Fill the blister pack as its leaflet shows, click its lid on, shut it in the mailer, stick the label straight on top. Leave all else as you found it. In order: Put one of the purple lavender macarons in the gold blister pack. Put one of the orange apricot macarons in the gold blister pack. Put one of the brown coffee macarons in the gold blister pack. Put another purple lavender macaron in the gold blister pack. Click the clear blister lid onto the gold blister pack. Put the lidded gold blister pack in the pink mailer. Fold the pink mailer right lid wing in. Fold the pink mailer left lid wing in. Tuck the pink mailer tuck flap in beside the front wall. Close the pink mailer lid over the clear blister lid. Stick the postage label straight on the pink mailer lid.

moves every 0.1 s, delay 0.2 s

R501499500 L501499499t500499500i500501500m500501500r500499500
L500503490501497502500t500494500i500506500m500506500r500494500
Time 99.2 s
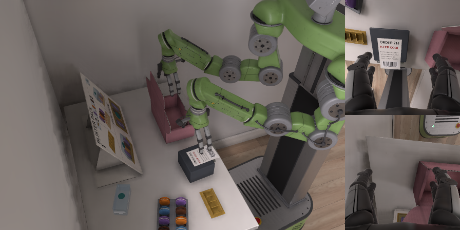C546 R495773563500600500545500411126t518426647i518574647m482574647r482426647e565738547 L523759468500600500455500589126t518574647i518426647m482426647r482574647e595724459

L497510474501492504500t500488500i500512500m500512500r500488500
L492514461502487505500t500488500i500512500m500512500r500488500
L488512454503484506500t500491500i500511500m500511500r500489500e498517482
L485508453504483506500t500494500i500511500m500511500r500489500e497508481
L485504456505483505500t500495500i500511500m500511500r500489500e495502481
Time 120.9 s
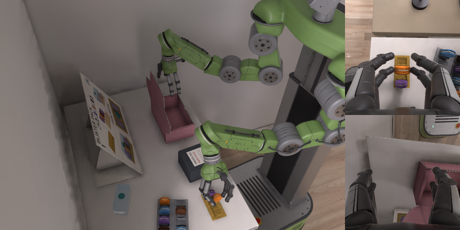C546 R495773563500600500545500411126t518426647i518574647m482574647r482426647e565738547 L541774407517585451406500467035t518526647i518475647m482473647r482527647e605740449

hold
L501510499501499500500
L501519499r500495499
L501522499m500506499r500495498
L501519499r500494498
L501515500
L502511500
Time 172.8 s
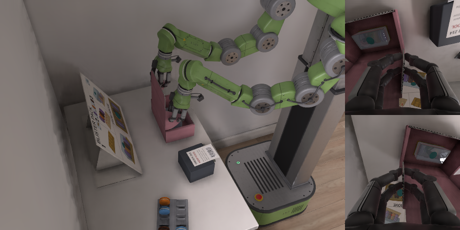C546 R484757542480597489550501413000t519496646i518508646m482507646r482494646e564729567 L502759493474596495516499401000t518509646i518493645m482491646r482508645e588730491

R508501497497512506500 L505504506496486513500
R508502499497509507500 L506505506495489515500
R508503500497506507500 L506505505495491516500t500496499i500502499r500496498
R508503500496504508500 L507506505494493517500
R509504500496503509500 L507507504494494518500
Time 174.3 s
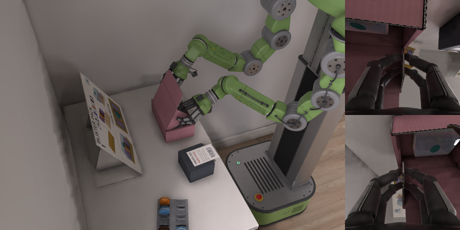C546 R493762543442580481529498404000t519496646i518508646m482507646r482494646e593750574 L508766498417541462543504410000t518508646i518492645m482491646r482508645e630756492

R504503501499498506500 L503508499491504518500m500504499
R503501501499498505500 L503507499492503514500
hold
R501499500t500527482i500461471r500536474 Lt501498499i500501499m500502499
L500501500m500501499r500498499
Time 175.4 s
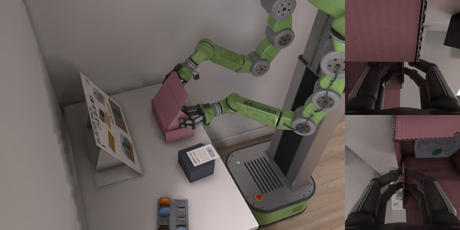C546 R494765544434572477532499405000t519496646i518508646m482507646r482494646e602753577 L509769498407507464536501407000t518507645i518494644m482494644r482507645e638759489

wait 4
R500500500
hold
hold
hold
Rt500515492i500478488m500478488r500520489
Rt501500500i500499500m500499500r500501500
Rt500499500i500501500m500501500r500499500
Rt500499500i500501500m500501500r500499500
Rt500499499i500502499m500501499r500499499
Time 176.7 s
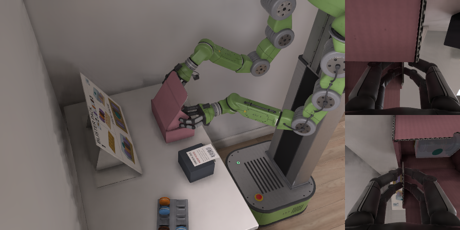C546 R494765544434572477532499405000t519494647i518509647m482508647r482493647e602753577 L509769498407507464536501407000t518507645i518494644m482494644r482506645e638759489

Rt500499499i500502499m500502499r500498499
Rt500491499i500508500m500509499r500492499
Rt500486499i500511501m500511500r500487500
Rt499486499i500508501m500509501r500490501
Rt500494500
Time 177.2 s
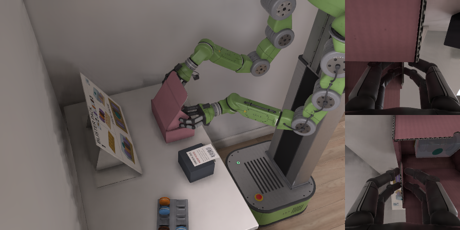C546 R494765544434572477532499405011t519487646i518514646m482513646r482488646e602753577 L509769498407507464536501407000t518507645i518494644m482494644r482506645e638759489

Rt500500501
Rt500503501
hold
hold
R505495501501499500500
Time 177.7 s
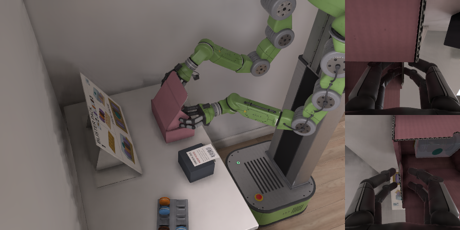C546 R494765544434572477532499405024t518480647i518520647m482520647r482480647e602753577 L509769498407507464536501407000t518507645i518494644m482494644r482506645e638759489

R512487505503496501500
R517480508506493502500
R519477509509490504500
R516478510511488503500
R511481511512487502500
R504483512513486500500
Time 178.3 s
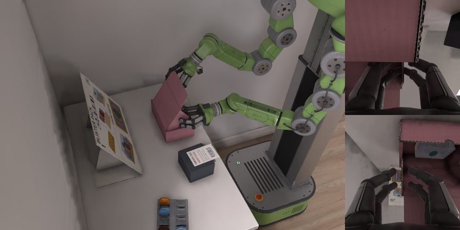C546 R500758547434571476541507409024t518480647i518520647m482520647r482480647e605752578 L509769498407507464536501407000t518507645i518494644m482494644r482506645e638759489

R499484513513486498500
R495484514513487497500
R491484515513487497500 Lm500533478r500465474
R489484514513487497500t500495500i500506500m500505500r500495500
R487483512513486497500t500492500i500508500m500508500r500492500
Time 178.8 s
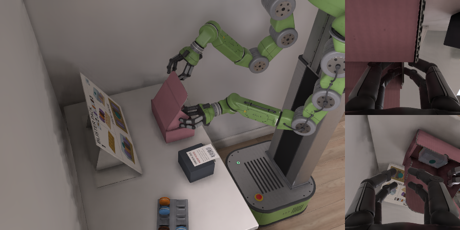C546 R502749553440577477561525425024t518480647i518520647m482520647r482480647e599748578 L509769498407507464536500407000t518507645i518494644m482494644r482506645e638759489

R485483509512486497500
R484483505511486497500
R484483502511485498500i500502500
R483483499511485498500
R483484495511485498500t500495500i500505500m500505500r500495500
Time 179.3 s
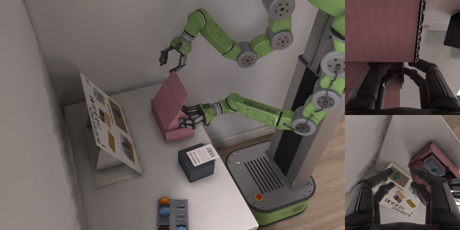C546 R494741559450584481579535449039t518472647i518527647m482527647r482473647e584739577 L509769498407507464536500407000t518507645i518494644m482494644r482506644e638759489

R483486490510485497500t500491500i500509500m500509500r500491500
R483488485509485497500
R483489481509484497500
R486491477509484497500
R489493474509484496500
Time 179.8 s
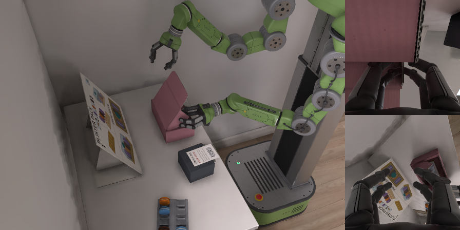C546 R485734555459590484590538480054t518465647i518534647m482534647r482466647e570726574 L509769498407507464536500407000t518507645i518494644m482494644r482506644e638759489

R494495470508484496500i500501500m500501500
R500496467508485497500
R507498464507486497500
R515499462505487497500
R519500464504490498500
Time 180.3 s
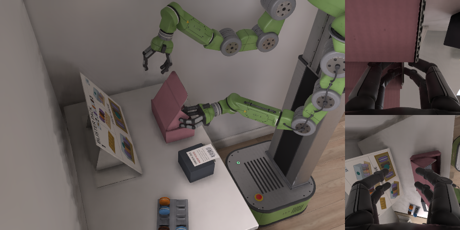C546 R481732541470595489594531512057t518463647i518536647m482537647r482463647e562715566 L509769498407507464536500407000t518507645i518494644m482494644r482506644e638759489

R519501471503492499500
R517501478502494499500
R514501483501495499500
R513502490501497499500
R515505498
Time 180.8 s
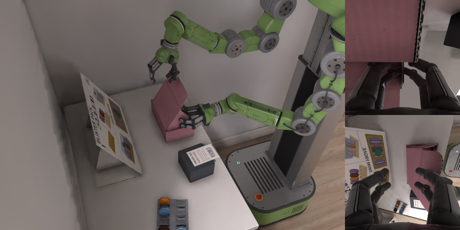C546 R489732525475596491592527530058t518463647i518537647m482537647r482463647e564712559 L509769498407507464536500407000t518507645i518494644m482494644r482506644e638759489

R517507504
R517509506500500499500
R515510505500500498500
R514512505501500497500
R513515504502500496500
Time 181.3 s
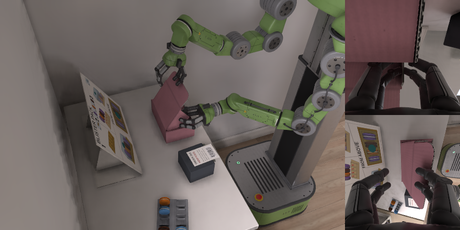C546 R496735524476597491591526533058t518463647i518537647m482537647r482463647e570714559 L509769498407507464536500407000t518507645i518494644m482494644r482506644e638759489

R511516504502500495500
R509518503502500494500i500502500
R507520502502500493500i500503500m500504500e501498501 Le499500501
R505521501503500492500i500504500e498495500
R504521501503500491500i500505501m500505501e494493498 Le499498501
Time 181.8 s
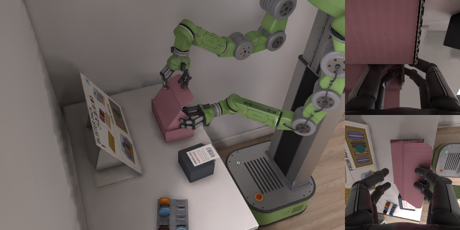C546 R502742526483598493592518534055t518463647i518534646m482534646r482463647e573716561 L509770498407506464536500407000t519507645i518494644m482494644r482506644e638759489

R502521500504500490500i500506501m500506501e490492496 Le499500500
R499521500504500490500m500506501e487491495 Le499503500
R496520498503500491500t500497500i500507501m500508501r500497500e483492494
R493519498503500491500i500506500m500506500e479493492
R493514498502500493500t500498500m500502500e482495493
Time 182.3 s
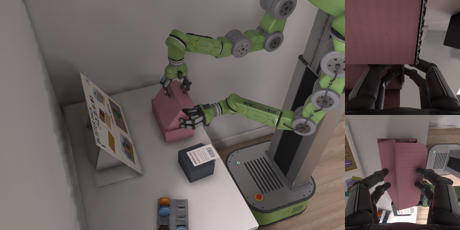C546 R503752527500600500594500534059t518463647i518538646m482538647r482463647e569712559 L509769498407506464536500407000t519507645i518494644m482494644r482506644e638759489

R497507499501500497500i500501500m500498500
Rm500496500
Rt500501500m500498500r500502500
R501500501t500505499i500493500m500493499r500508499
R500501501500500500500t500507499i500490500m500491499r500510499 L501499500
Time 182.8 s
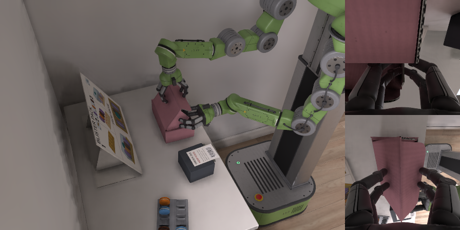C546 R501757526510599503593489534067t518461647i518544646m482543647r482460647e563709557 L509770498407507464536500407000t519507645i518494644m482494644r482506644e638759489

Lt500487493i500518490m500518491r500481489
R501501502 Lt500501500i500501500m500501500r500499500
R502501502500500501500t500504500i500493500m500494500 Li500499500m500499500r500501500
Rt500503500i500496500m500497500r500505500 Lt500501500i500498500m500499500r500501500
Rt500502500i500497500m500499500r500504500 L507499503t500501500i500498500m500499500r500501500
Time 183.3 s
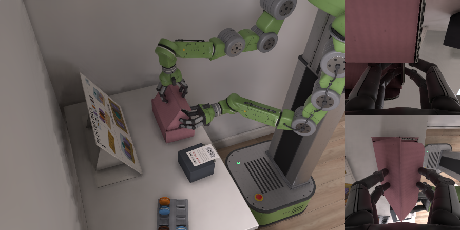C546 R501757526510599503593489534063t518463646i518541647m482540646r482462646e563709557 L509769498407507464536500407000t518508645i518494644m482493645r482507645e638759489

Rt500501500i500498500m500500501r500502500 L519499507501501500500t500502500i500498500m500498500r500502500
R501501501i500499500 L533499511t500501499r500502499
Rt500499500m500499500r500501500 L544499513502502498500t500501499
R501502501499500503500t500503499i500493499m500493499r500505499 L547498502502502494500t500500499
R501504501498500507500t500505499i500491499m500491499r500507499 L542495481501501487500t500501500i500499500m500498500r500501500
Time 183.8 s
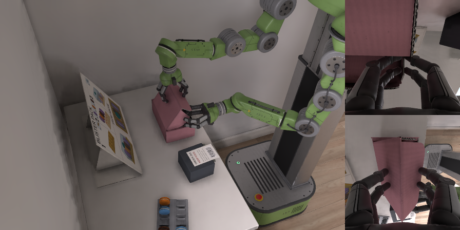C546 R501757526510599503593490534064t518463647i518543647m482542647r482463647e563709557 L516769500407507465535501406004t518511646i518491644m482490645r482510645e643759487

R501505501497500509500 L532488467500501483500t500502501i500497501m500497501r500503502
R502506501497501510500m500494500 L520481465499501481500t500503502i500496502m500497501r500503502
R502507501496501511500i500495500r500506500 L509475471499502481500i500496502m500497501r500503502
R502508501496500512500 L502471477499502481500t500502501r500502501
R502508502495500513500 L499475485499502485500i500498501m500498501
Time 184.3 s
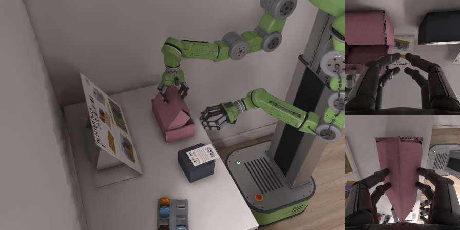C546 R501759526499600499594501534057t518466646i518538646m482537646r482465646e568716559 L535765492410529468532495405008t518513646i518489645m482488646r482513646e660756478

R503509502495500514500r500502500 L499486493500501491500
R504510502495500514500r500502500 Lr500501500
R506510502495500515500 L501499500
R507512502495500515500
R508514503495500516500
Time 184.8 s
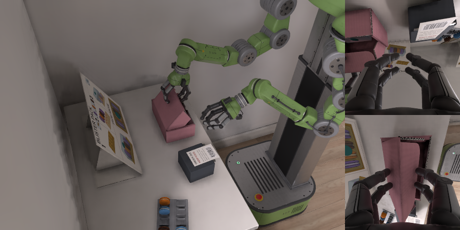C546 R501762526476597491591525533052t518468646i518536646m482535646r482469646e581728565 L535757485417547471527489404013t518515647i518486647m482485647r482514646e656755483

R509514503495500515500
R510515504495500513500
R508512503496500510500
R505507502m500499500
R502503501499500502500
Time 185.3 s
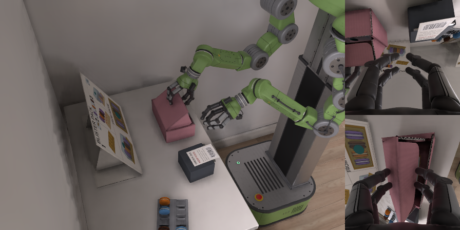C546 R504768528453586483581550530052t518467646i518535646m482535646r482467646e598740573 L535757485417547470527488405013t518515647i518486647m482485647r482515646e656755483

R501501500i500499500
hold
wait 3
L500499501
hold
hold
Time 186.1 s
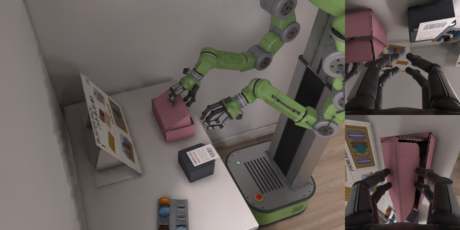C546 R505770528449584481579555529054t518466646i518536646m482535646r482466646e601742575 L535757485417547470527488405013t518515647i518486647m482485647r482515646e656755483

hold
R503500501501501496500
R505500501503501492500t500501500m500499500r500503499 L501500500
R506500502504501491500t500501500i500499500m500499500r500502500
R506500502504501491500t500500499i500501500m500501500r500500499
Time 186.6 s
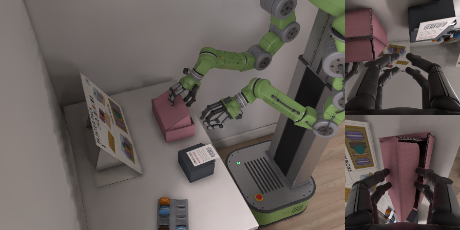C546 R506770528451586482581552528055t518466646i518536646m482536646r482466646e601742574 L535757485417547470527488405013t518515647i518486647m482485647r482515646e656755483

R506501502503501491500t500499500i500502500m500501500r500499500
R506501502503500490500t500501500i500501500r500501500
R506503502504500489500t500501500i500501500m500501500r500501500
R507504502505500487500t500498500i500504500m500504500r500499500
R506506502505500486500i500503500m500503500
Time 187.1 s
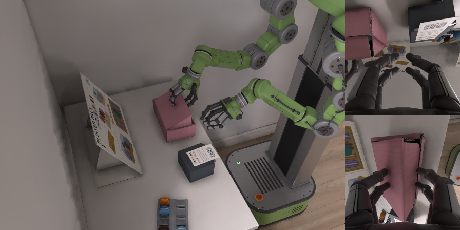C546 R509770529466593488588536531060t518462646i518538646m482537646r482462646e595738571 L535757485417547470527488405013t518515647i518486647m482485647r482515646e656755483

R505507502505500485500t500498500r500499500
R505510502504500486500t500499500
R503510501504500489500
R502508501503500493500r500503501
R502504501t500501500r500505501
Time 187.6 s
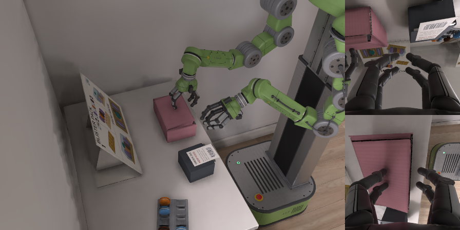C546 R512774530489599496594512532065t518460646i518541646m482540646r482457646e586732567 L535757485417547470527488405013t518515647i518486647m482485647r482515646e656755483

hold
Rr500507500
hold
Rr500507500
R501498500r500507500 L501500500499501500500t500503500i500497500m500497500r500503500
R501482501 L505500499493503498500t500506500i500493500m500494500r500506500
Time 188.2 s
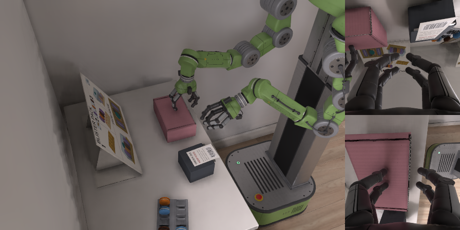C546 R512775530492600498594508533064t518461646i518541646m482540646r482458647e584731566 L535757485417547470527488405013t518515647i518486647m482485647r482515646e656755483

R500463503500501500500 L509500498486506496500i500494500
R496450511498504505500t500499500r500497500 L513500497483508495500
R493448518497507509500m500501500r500495500 L514500497483508495500
R490450524496509512500 L515502497483507495500
R486451526496510512500t500499501r500497500 L515502496483507494500
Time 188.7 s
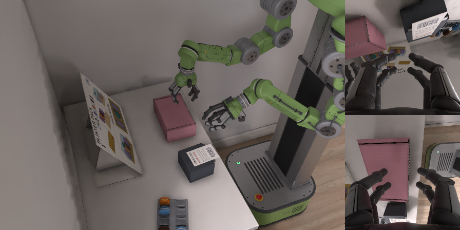C546 R512763532490599497595510530064t518461646i518541646m482540646r482464647e583726566 L538757484417546469519472406025t518520647i518480647m482480647r482520646e659754481

R484452527495510512500e497495507 L515503495483507494500
R484452526495509512500e492497505 L515503495483508494500e516495493
R484451525495508512500 L515505494483508494500e518493492
R485450523495509512500 L516504493483508495500
R486450520495509512500e487491503 L516506493483507495500
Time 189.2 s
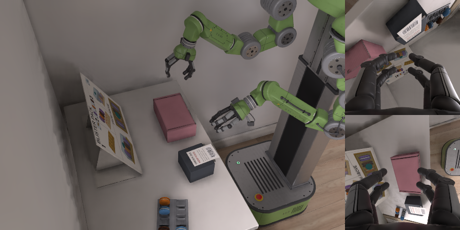C546 R504738545468595492594532513066t518459647i518541646m482541646r482460647e584722570 L545759482417546467503444417025t518521647i518479647m482479647r482521646e666752478

R487449517495509513500e485492502 L515506493483507494500
R487449516494508513500e484490502 L513507491483508494500
R488454514494507512500e486490503 L511508490483508494500
R492471509496504508500e490494502 L510509490483508494500
R497487504e495498500 L508509490483507494500
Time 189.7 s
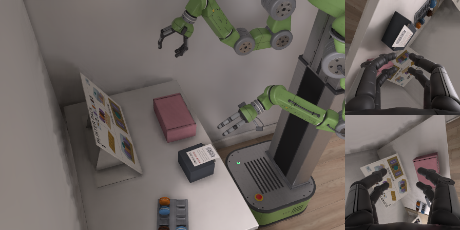C546 R495712554447584489585552495066t518459647i518541646m482541646r482460647e577718572 L552762478417544465485422439025t518521647i518479647m482479647r482521646e676749475

R500498501500501501500e498501500 L505510489484507494500
L502510489484508493500
L499510489484508493500
L497508491485507494500
L498506494490504497500
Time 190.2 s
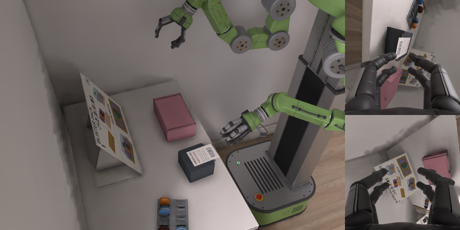C546 R493704557441580488581558489066t518459647i518541646m482541646r482460647e574716573 L555767472417543463468411467025t518521647i518479647m482479647r482521646e682746477

L499502498496502499500
hold
hold
hold
L498503499
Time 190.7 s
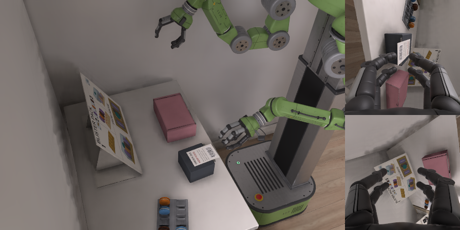C546 R493704557441580489581558489066t518459647i518541646m482541646r482460647e574716573 L554769470417542463461409483025t518521647i518479647m482479647r482521646e682746480

L494508497
L491511496500501500500
R501499501 L488512496
L485511494
L484510494
L486507494
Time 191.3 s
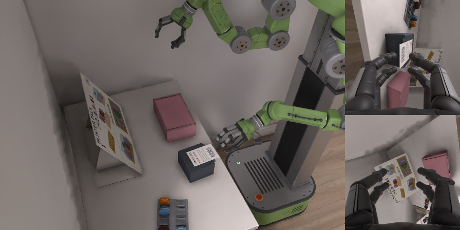C546 R493704557441580489581558489066t518459647i518541646m482541646r482460647e574716573 L550773468417542464461409483025t518521647i518479647m482479647r482521646e679748482

L488506495t500497500i500503500m500503500r500498500
L491505496t500497499i500505499m500505499r500496499
L493503497t500491497i500513496m500513496r500488496
L497501498t500498499i500502499m500503499r500498499
Lt500501501i500498501m500498501r500501501
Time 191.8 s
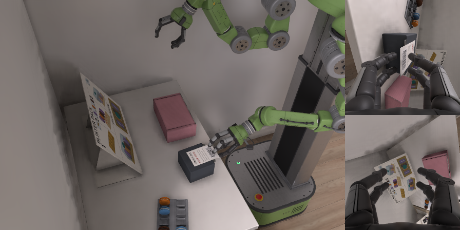C546 R493704557441580489581558489066t518459647i518541646m482541646r482460647e574716573 L543778465417542464461409483021t518519647i518481647m482481647r482519646e672751486

hold
Lt500500501i500500501m500500501r500501501
Lt500496500i500504500m500504500r500497500
Lt500495500r500496500
Lt500495500i500504500m500504500
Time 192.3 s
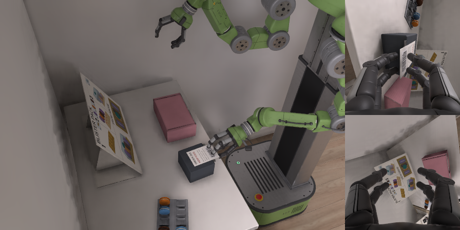C546 R493704557441580489581558489066t518459647i518541646m482541646r482460647e574716573 L542778465417542464461409483018t518517647i518483646m482483646r482517646e671752486

Lt500496500i500504500m500504500r500496500
Lt500495500i500504500m500504500r500496500
Lt500495500i500504500m500504500r500496500
Lt500496500i500504500m500504500r500496500
Lt500501500i500504500m500504500r500496500
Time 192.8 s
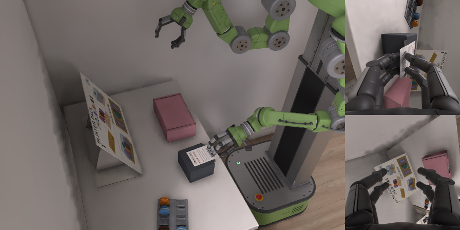C546 R493704557441580489581558489066t518459647i518541646m482541646r482460647e574716573 L542778465417542464461409483004t518510646i518489646m482490646r482512646e671752486

Li500505500m500504500r500496500
Lt500498499i500501500m500501500r500499500
Lt500486494i500515492m500515492r500485492
Lt500476487i500528481m500529481r500470481
Lt500471481i500538471m500538471r500462471
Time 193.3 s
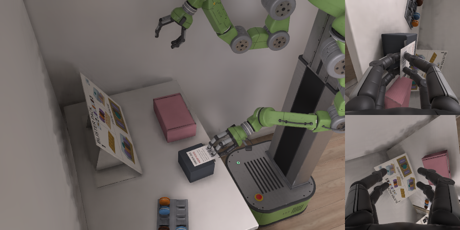C546 R493704557441580489581558489066t518459647i518541646m482541646r482460647e574716573 L542778465417542464461409483000t518510647i518493647m482493647r482509647e671752486

Lt500472482i500536473m500536473r500464474
hold
hold
L502498501501501499500
L502492501
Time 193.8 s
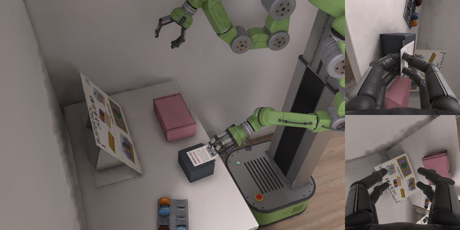C546 R493704557441580489581558489066t518459647i518541646m482541646r482460647e574716573 L542777464417542463462409483000t519506645i518495645m482496645r482506645e671752486

L501483501
L501475501
L502466501
L504461501
L506460503
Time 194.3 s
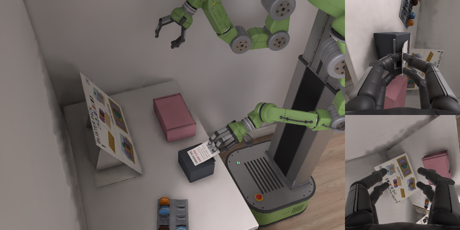C546 R493704557441580489581558489066t518459647i518541646m482541646r482460647e574716573 L542770465417543465461410483000t519505645i518495645m482496645r482506645e671751486

L509464503
L507477502
hold
hold
hold
